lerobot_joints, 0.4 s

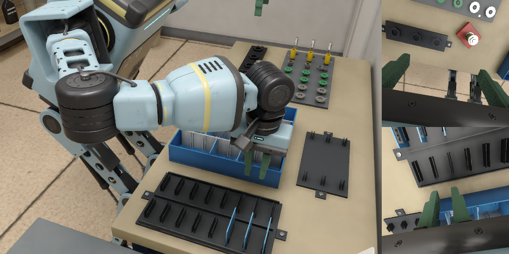R joints 131 54 -100 95 -84 89 -50, 542 -332 94, 0 0 -100, -100 1 0, 20. L joints 149 56 -92 116 -65 103 -118, 419 260 245, -1 0 -100, 0 -100 0, 110. Torso joints 362. Base. Camera 605 -908 631, -27 75 -60, 94 34 0
{"right_j1.pos": 130.7, "right_j2.pos": 54.5, "right_j3.pos": -99.6, "right_j4.pos": 94.7, "right_j5.pos": -83.9, "right_j6.pos": 88.5, "right_j7.pos": -49.9, "right_grip.pos": 18, "left_j1.pos": 149.4, "left_j2.pos": 55.8, "left_j3.pos": -92.1, "left_j4.pos": 115.5, "left_j5.pos": -65.1, "left_j6.pos": 102.7, "left_j7.pos": -117.7, "left_grip.pos": 100, "t1.pos": 361.7, "forward.pos": 0.0, "left.pos": 0.0, "turn_left.pos": 0.0}

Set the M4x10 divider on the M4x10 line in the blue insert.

{"right_j1.pos": 131.7, "right_j2.pos": 64.1, "right_j3.pos": -102.2, "right_j4.pos": 92.2, "right_j5.pos": -84.9, "right_j6.pos": 88.5, "right_j7.pos": -62.0, "right_grip.pos": 18, "left_j1.pos": 149.3, "left_j2.pos": 55.8, "left_j3.pos": -92.2, "left_j4.pos": 115.6, "left_j5.pos": -65.2, "left_j6.pos": 102.7, "left_j7.pos": -117.7, "left_grip.pos": 100, "t1.pos": 362.3, "forward.pos": 0.1, "left.pos": 0.1, "turn_left.pos": 0.0}
